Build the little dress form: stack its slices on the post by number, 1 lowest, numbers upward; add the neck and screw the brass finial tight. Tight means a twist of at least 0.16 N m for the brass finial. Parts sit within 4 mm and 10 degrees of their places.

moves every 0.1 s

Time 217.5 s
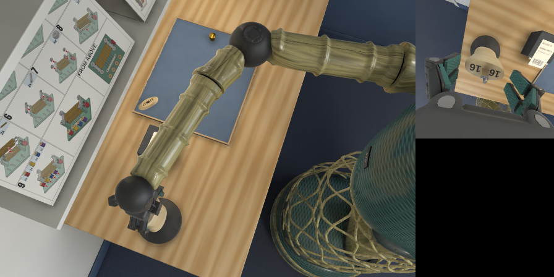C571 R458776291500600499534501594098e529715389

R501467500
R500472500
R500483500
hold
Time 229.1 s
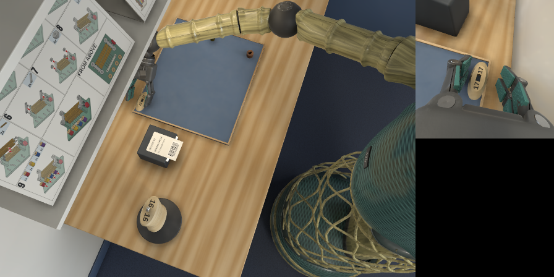C571 R435836405476571434406500534063e565766445

hold
hold
hold
R500500499500500500493
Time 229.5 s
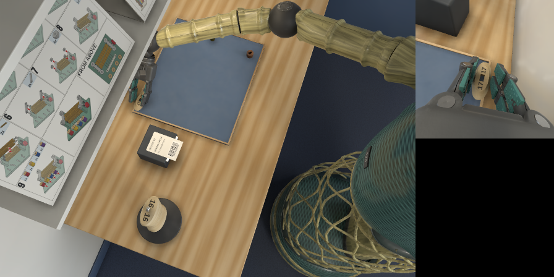C571 R435836405476571434406500534036e565766445

hold
R500494499
R500483498
R502470494
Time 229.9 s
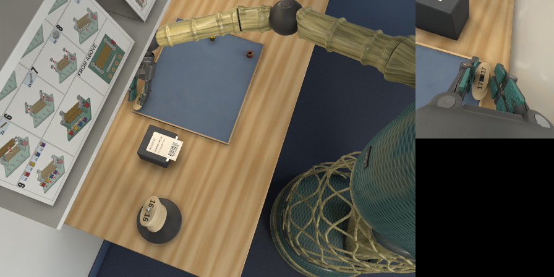C571 R435832405476571434406500534035e566764446

R504461486500500499500
R507460474
R511465463499500498500
R513469457498499497500e504492507
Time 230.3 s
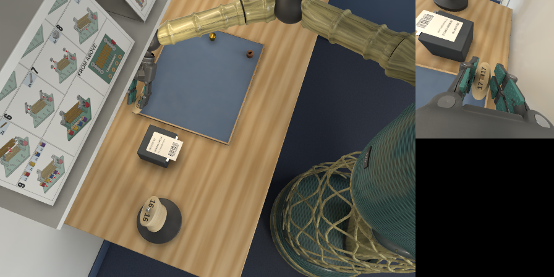C571 R438816392477571434406502535035e568757453

R513471456
R513472455499500498500
R513472455499500497500
R513472455498499497500
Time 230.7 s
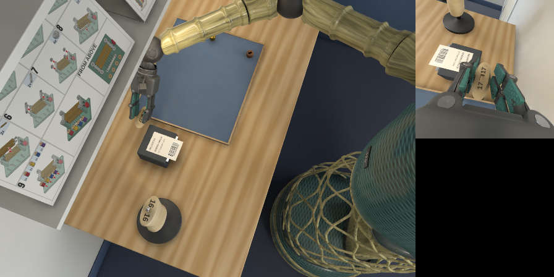C571 R444804374480571433406506535035e568753454

R513472455498499497500
R514472455
R514472455499500498500
R513471456499500497500
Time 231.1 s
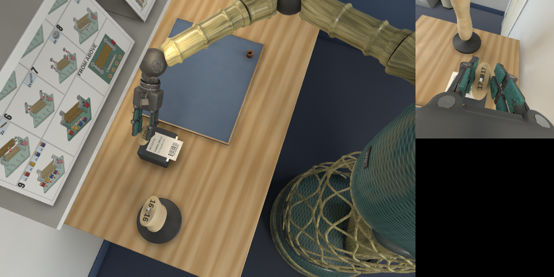C571 R450792354482571431407510534035e565747453

R513472456
R513472455499500498500
R514472455498500497500
R513471455
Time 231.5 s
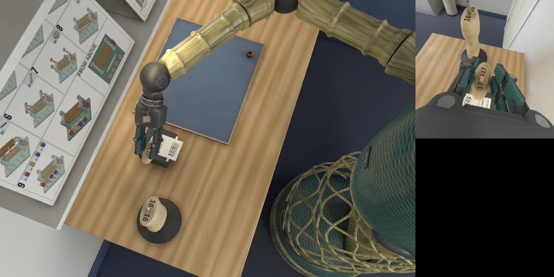C571 R455780335484570431407514535035e560740450

R513472456499499498500
R513472455499499498500
R513472456499500497500e485488483
R510474454499500498500
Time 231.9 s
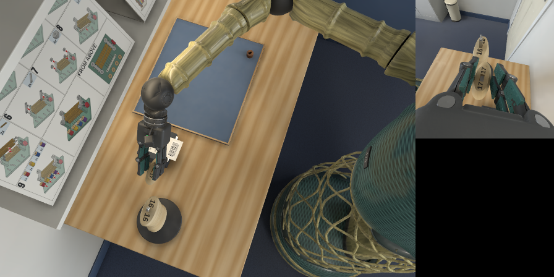C571 R461768316487570430408517534035e554733443

R506478452499500498500
R498484452499500499500
R490491454
R488499463
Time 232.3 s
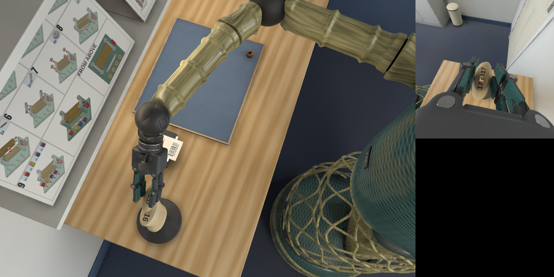C571 R459762296489570429408519533035e544729430

R491503477
R495504489
R499504496
R500503499
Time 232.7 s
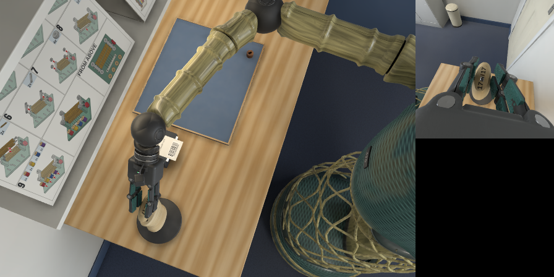C571 R457764291488569429408519534035e541729424

hold
hold
R500500501
hold
hold
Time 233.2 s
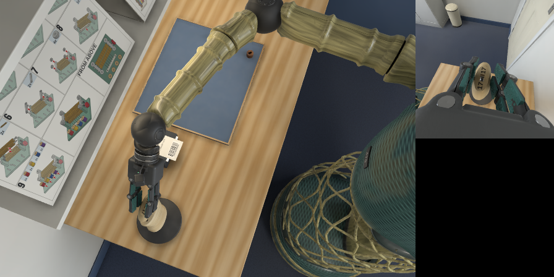C571 R457764291488569429408519534035e541729424

hold
R501500499500501500500
hold
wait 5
R500500500
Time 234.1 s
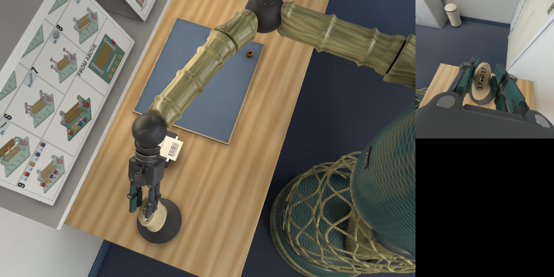C571 R457764291487569429408519534035e541729424

hold
R500501499
R500504498
R500507497
R500508498
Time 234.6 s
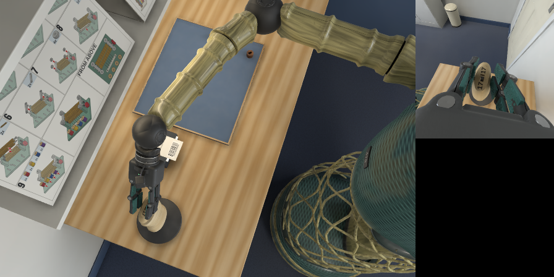C571 R457766290488569429408519534035e541730424

R500509499
R500508500
R500508500
R500509500
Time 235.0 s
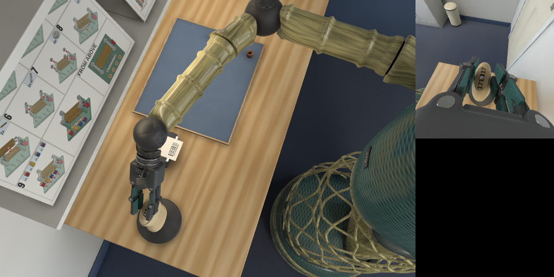C571 R457770290488569429408519534035e541732424

R500511500
R500510500
R500508500
R500505500
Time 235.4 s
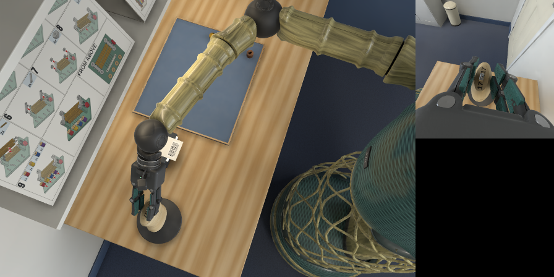C571 R457774291487569429408519535035e542734424

hold
hold
hold
R501501500500500500510
R500501500500500500509
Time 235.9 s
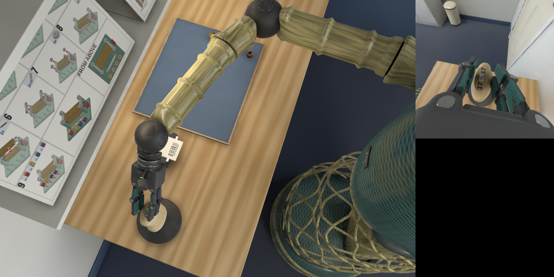C571 R457775291487569429408518535044e542735424

hold
hold
R501499500
R504495509
R508491519
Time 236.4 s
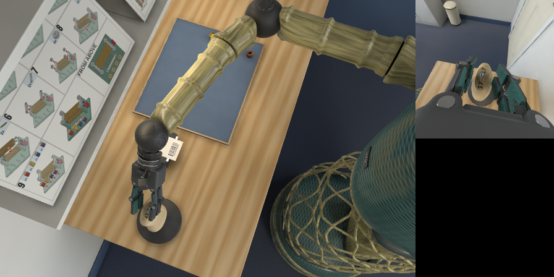C571 R458774292487569429408519535044e542734425

R512487530
R515485537
R517488542500501500500
R519494544500502500500
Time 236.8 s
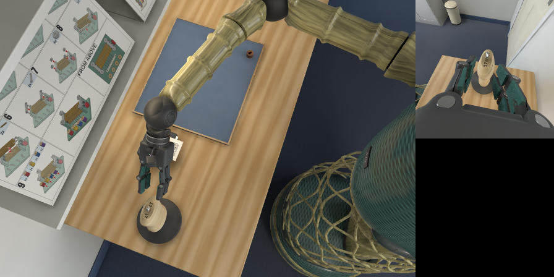C571 R464769307486569429408518536044e550732439

R521503545501504500500
R523510546501505501500e534505540
R524515545501506501500e537506540
R524518545500506501500
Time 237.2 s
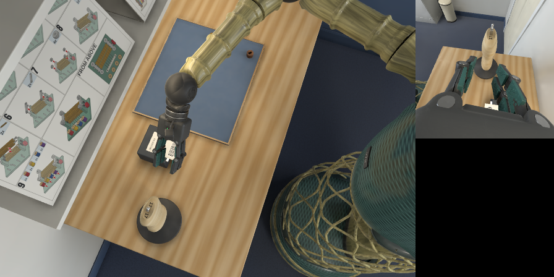C571 R473772327480570431411516543044e565733456

R524518545500506501500
R524518544501506501500
R524518544501506501500
R524519544501506501500
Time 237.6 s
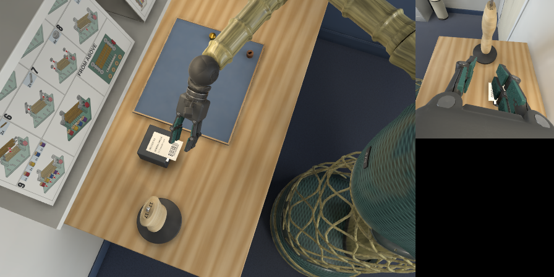C571 R484780346472570434415514551044e583733471

R524519545501506501500e545506527
R524518545501507501500e546505525
R524518544501507501500e546502523
R524518544502506501500e546501521
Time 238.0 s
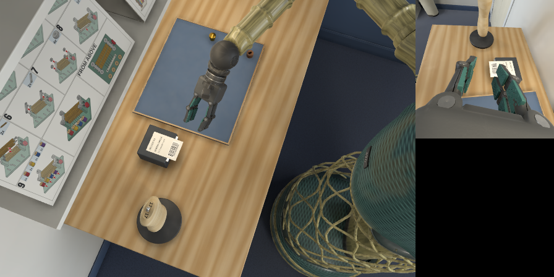C571 R494788366464570438421512560044e603735482

R524518545502506501500e549501520
R524518545501506501500e549502517
R524518544501506501500
R524518544501507501500
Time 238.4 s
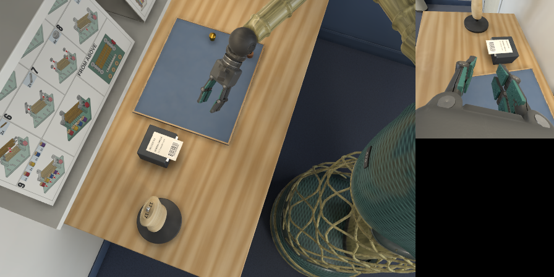C571 R505796385457570443426509567044e624736490

R524518544501507501500
R524519545502507501500
R524518545502506501500
R524518544501506500500e545498505
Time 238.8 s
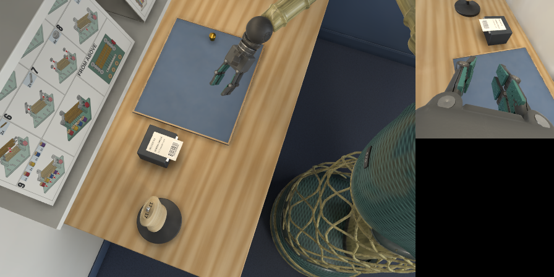C571 R515804405450570449434506574044e644734494

R524518544501507500500e544498503
R524518544502507501500e541497501
R524518544502506501500
R525519545502506501500
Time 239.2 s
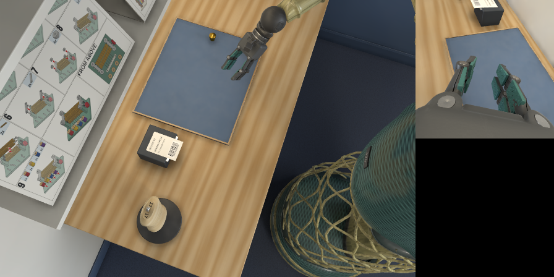C571 R526812424445571456441504581044e662732495

R524518545501507501500
R524518545501507501500
R523517542502506500500
R521516539502506500500
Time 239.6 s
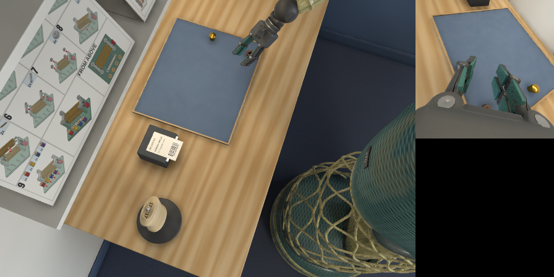C571 R536820443440571463449502586044e676729494

R517513532501505501500
R512508522501503501500
R508505514501502500500
R505504509
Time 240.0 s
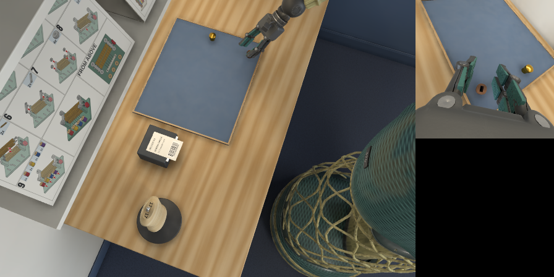C571 R542824454437570467454500589044e683727493

R503502506501501500500
R502501504
R501501502500501500500
hold
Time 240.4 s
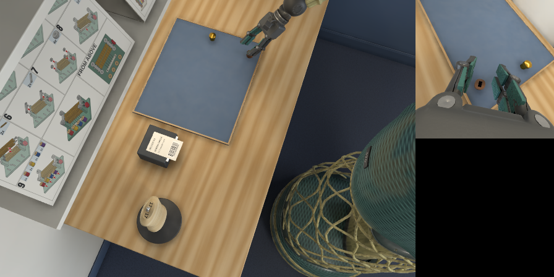C571 R543825456437571468455500589044e684727492

R500500500
hold
hold
R500499499
hold
hold
R500499499
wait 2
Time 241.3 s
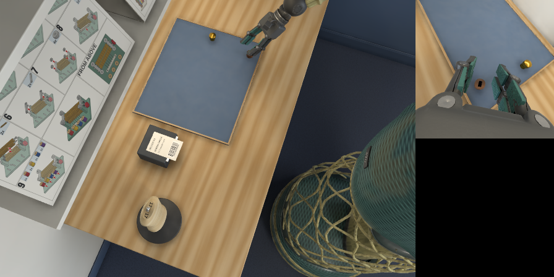C571 R543825457437571468455500589044e684727492

R501507499500500500494
R502515500
R502519500
R501518501
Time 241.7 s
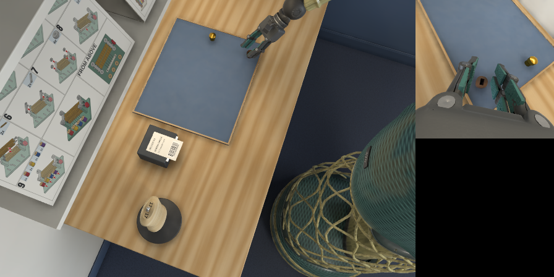C571 R544831457437571468455500589038e682728493

R500514500
R500508499
R500504499
R500502500
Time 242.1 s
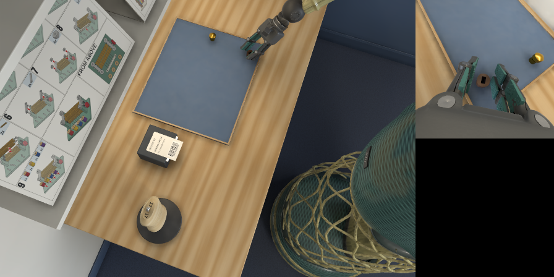C571 R544835457437571468455500589038e680729493

R500501500
hold
hold
hold
R500499499500499500478
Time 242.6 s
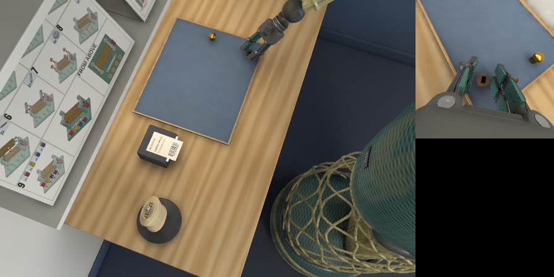C571 R544835457437571468455500589038e680729493

hold
hold
hold
R500493499
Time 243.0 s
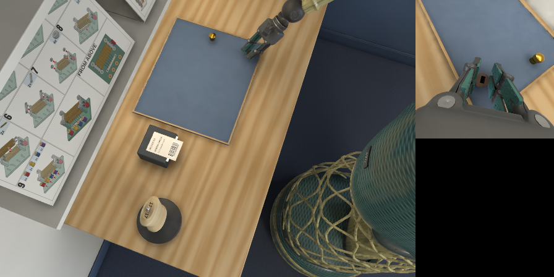C571 R544835457437571467454500589026e680729493

R500482499
R496471493
R491463482500498500500
R485465470500496500500
